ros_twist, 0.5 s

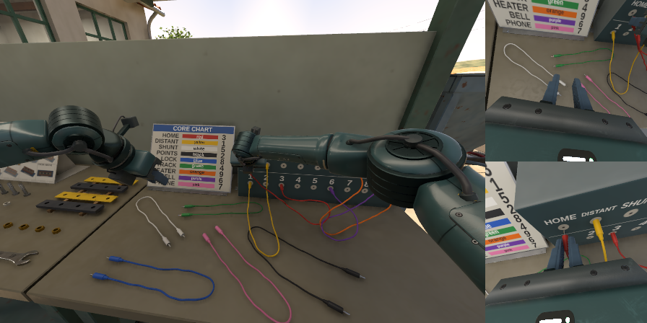R 684 50 173, 74 0 -67, 0 -100 1, 10. L 478 281 227, 60 -11 -79, -18 -98 1, 26. Base. Camera 121 11 466, 90 11 -43, 12 -99 0

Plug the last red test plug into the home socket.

right_twist: {linear: {x: 0.018, y: 0.000, z: 0.000}, angular: {x: 0.00, y: 0.00, z: 0.00}}
right_gripper: {position: 0.000}
left_twist: {linear: {x: 0.000, y: 0.000, z: 0.000}, angular: {x: 0.00, y: 0.00, z: 0.00}}
left_gripper: {position: 0.026}
cmd_vel: {linear: {x: 0.000, y: 0.000}, angular: {z: 0.000}}
